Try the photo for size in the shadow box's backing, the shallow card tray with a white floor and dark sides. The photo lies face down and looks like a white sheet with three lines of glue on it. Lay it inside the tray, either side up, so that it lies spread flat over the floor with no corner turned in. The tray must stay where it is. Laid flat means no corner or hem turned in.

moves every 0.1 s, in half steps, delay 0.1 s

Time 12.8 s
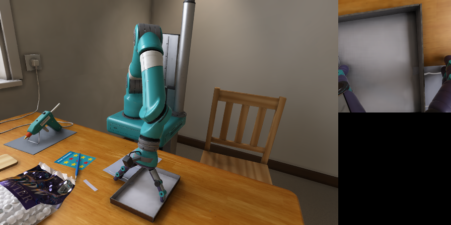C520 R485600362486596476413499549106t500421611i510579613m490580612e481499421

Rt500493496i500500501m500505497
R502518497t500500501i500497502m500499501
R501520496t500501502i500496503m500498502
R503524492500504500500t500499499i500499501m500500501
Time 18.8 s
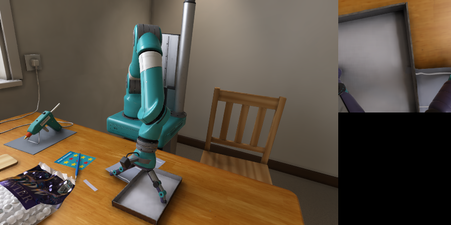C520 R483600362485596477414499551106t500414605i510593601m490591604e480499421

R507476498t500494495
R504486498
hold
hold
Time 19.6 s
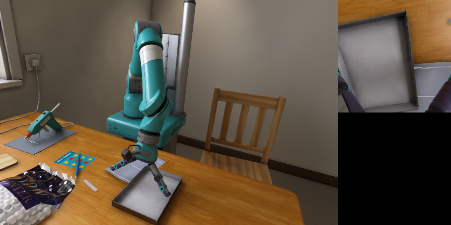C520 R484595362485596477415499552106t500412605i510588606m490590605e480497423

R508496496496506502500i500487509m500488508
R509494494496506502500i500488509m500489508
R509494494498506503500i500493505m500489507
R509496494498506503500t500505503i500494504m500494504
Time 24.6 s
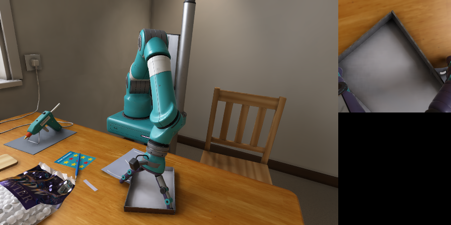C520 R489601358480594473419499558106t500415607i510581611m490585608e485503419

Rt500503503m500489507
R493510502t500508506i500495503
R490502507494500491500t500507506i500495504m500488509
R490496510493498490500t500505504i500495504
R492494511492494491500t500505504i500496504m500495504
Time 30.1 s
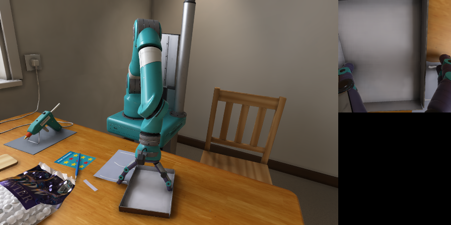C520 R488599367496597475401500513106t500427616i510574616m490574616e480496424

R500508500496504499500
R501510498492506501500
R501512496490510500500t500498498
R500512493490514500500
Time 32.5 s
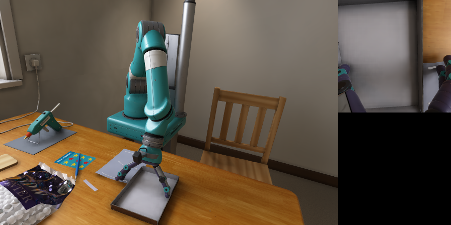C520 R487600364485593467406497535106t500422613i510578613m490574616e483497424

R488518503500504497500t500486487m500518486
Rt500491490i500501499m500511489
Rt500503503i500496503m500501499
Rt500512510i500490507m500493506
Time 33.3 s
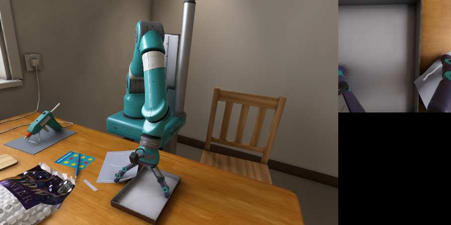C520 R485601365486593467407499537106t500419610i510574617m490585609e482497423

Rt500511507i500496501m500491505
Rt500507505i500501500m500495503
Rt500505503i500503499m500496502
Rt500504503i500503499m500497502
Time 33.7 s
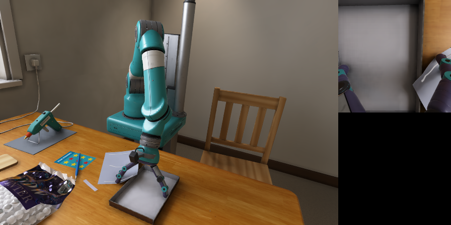C520 R485600365486593467407499537106t500421612i510569618m490582611e481497424

Rt500503502i500503498
Rt500502502i500503498m500497502
Rt500502502i500503498
Rm500498502
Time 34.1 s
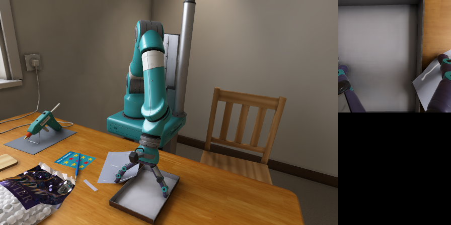C520 R485601365486593467407499537106t500420611i510572617m490583610e481497423

Rt500502502i500502499
Ri500502499m500498501
Rt500502501
hold
R498512499t500501501i500502499m500498501
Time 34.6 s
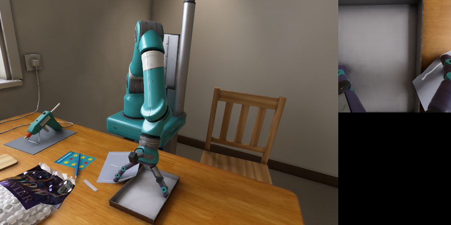C520 R485601365486593467407499537106t500418610i510575615m490583610e481497423

R497512500t500496498i500508495m500503498
R494516501t500492493i500515489m500508493
R490518500500500500500t500491491i500515487m500509492
Rt500492492m500507493
R496510499t500495494m500506494
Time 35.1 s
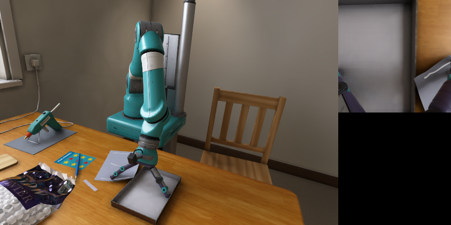C520 R484602365485593467407498537106t500410603i510587607m490589605e481497423

Rt500496495i500507494m500503496
hold
Ri500508492
Ri500503497
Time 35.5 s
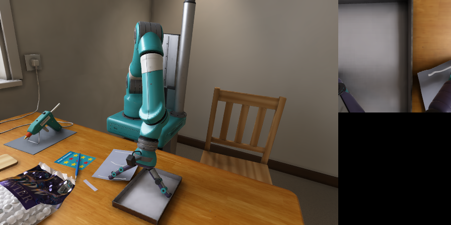C520 R483603365485593467407498537106t500406598i510590604m490594600e481498422

Rt500499499m500500499
Rm500501500
R500502497t500500499m500500501
R496502495t500499499
R498504493
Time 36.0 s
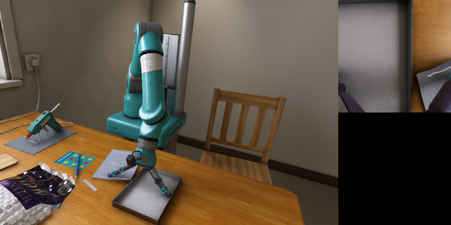C520 R483603365485593467407498537106t500406599i510593601m490593601e481498422

R498504493t500499500
R496498495m500499501
R495492496t500500501
R496482499m500499501
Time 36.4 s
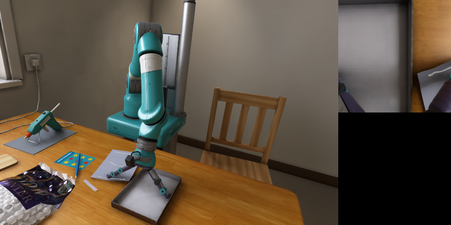C520 R483603364486593467407499537106t500406599i510593601m490594600e480498422

R497470500
R500470500
R500484500
R500496500
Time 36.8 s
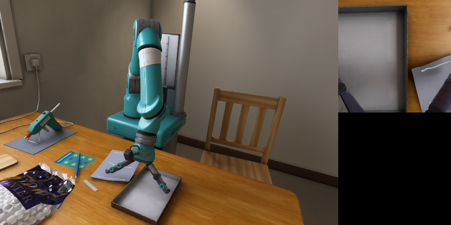C520 R482598364486593467407499537106t500407600i510593601m490591604e479495425

hold
hold
R496484505t500504504i500498502m500500499
R492466511500498500500t500503504i500497503m500500501
R482458524500490500500t500501501i500497503
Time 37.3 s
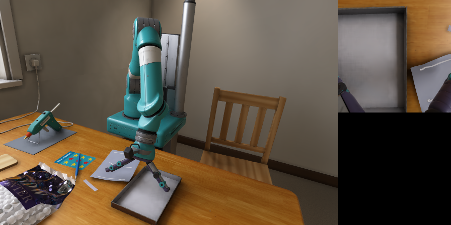C520 R482596364486593467407499537106t500408600i510592602m490590604e479494426

R475462536502482501500t500501501i500498502m500501499
R475474536502474501500t500508507i500492507m500494505
R479486529502466501500t500501501i500498502m500498502
R483492522502464501500t500504504i500496504m500495505
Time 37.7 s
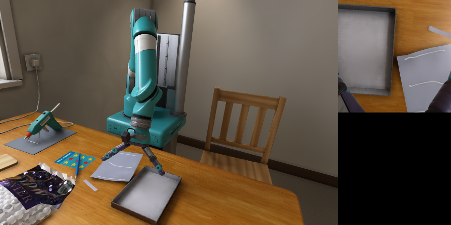C520 R478589371489593466403498526106t500412605i510588607m490589606e475487434

R486494519502464501500t500497497i500504497m500502498
R486496519502462501500
R485498516502462501500
R487498518503462502500
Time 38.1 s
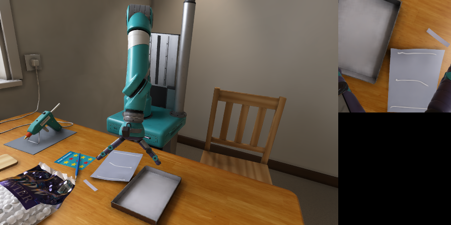C520 R475587375498594465400497499106t500412605i510588607m490586608e471484438

R488498516503462502500
R488498516502462501500
R488498516502462501500
R489500514502462501500
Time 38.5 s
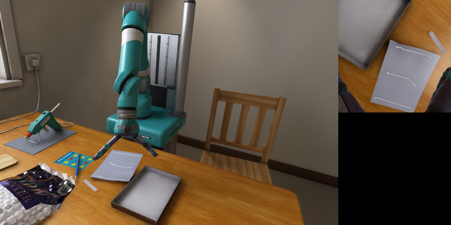C520 R472587379506594467404496473106t500411604i510589606m490585609e467483440

R489500514502462501500
R488500513502462501500
R489500514503462500500
R490500513503462500500
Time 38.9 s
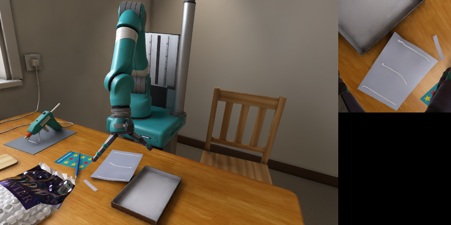C520 R470587382514594470415496448106t500411604i510589606m490585609e464482441

R490500513502462501500
R488502513502462501500
R488502513502464501500
R489502512502464501500
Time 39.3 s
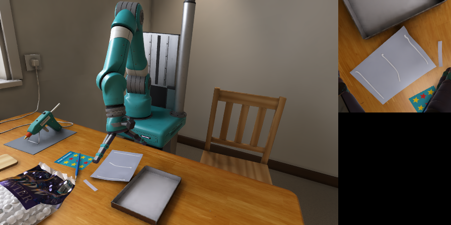C520 R468587385521595476432497427106t500411604i510589606m490585609e462482440

R490502513502462501500
R490504513502462501500
R490504513502464501500
R492502511502466501500
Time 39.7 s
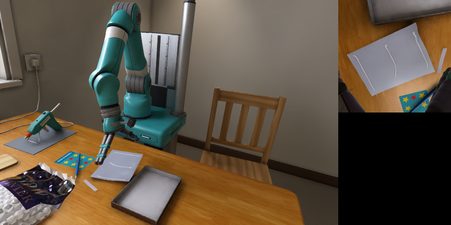C520 R466587388526595483454497411106t500411604i510589606m490585609e460483439

R493504510502466501500
R493504510502472501500
R492504507500478500500
R496504505500486500500
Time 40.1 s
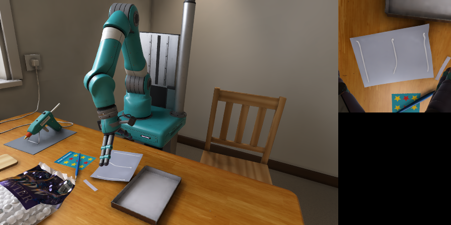C520 R464588390528596491476498403106t500411604i510589606m490585609e458484438

R499506502502490501500
hold
hold
R499500502
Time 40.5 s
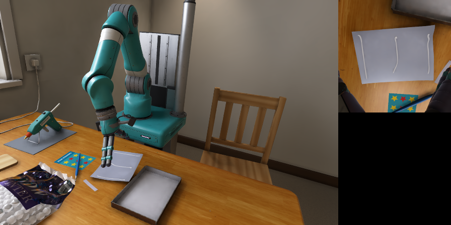C520 R464589391528596493484498401106t500411604i510589606m490585609e458485437

hold
R500502500
R502510497
R505520496498498499500
R506532495
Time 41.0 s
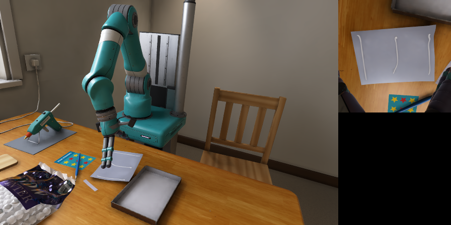C520 R464590391528596493484498401106t500411604i510589606m490585609e457485436

R506538495497496500500
R504538495
R502534497
R501526498
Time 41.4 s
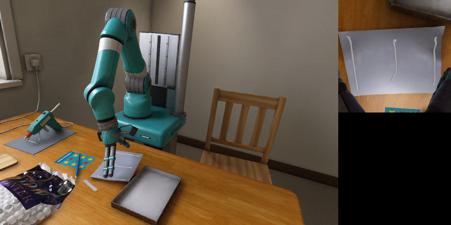C520 R465598390529596493486497401106t500411604i510589606m490586609e457489431

R500520500
R499514502
R500508500
Rt500502502m500505495
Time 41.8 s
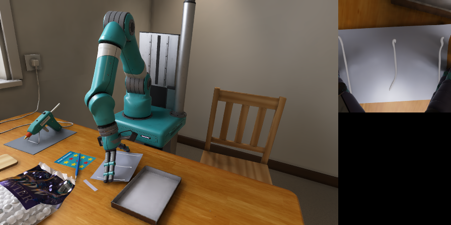C520 R465602390528596493486497401106t500411604i510589606m490586609e456492428

Rt500507506i500497502m500502498
Rt500511509i500494505m500498501
R500502500t500511509i500494505
Rm500498502
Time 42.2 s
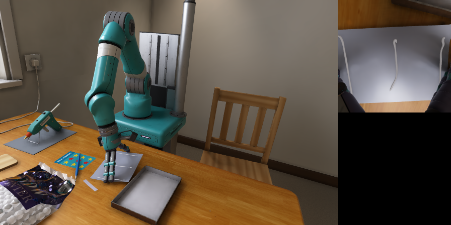C520 R465602390529596493486497401106t500412605i510585609m490586608e456492428

Rt500507506i500499501m500500499
Rt500505504i500501499m500501499
Rt500504503i500503498m500502498
Rt500509507i500498502m500498502
R500504500500500500500t500517511i500491506m500492506
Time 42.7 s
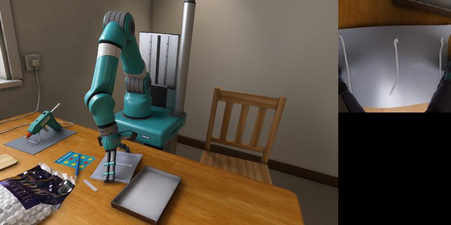C520 R465602390529596494486498401106t500413606i510585609m490586608e456492428

R499502502t500521513i500488508m500490508
R498500499t500521513i500489507m500488509
R498500499t500521512i500488506m500486509
R500500497t500525512i500485506m500482509
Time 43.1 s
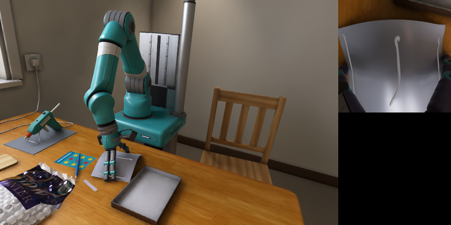C520 R465601390529596495486499401106t500422612i510575617m490582612e456491428

R500498497t500525511i500485505m500482508
R498500496t500529511i500484505m500479508
R498500496t500525510i500488505m500482508
R498500496t500518508i500496503m500488506
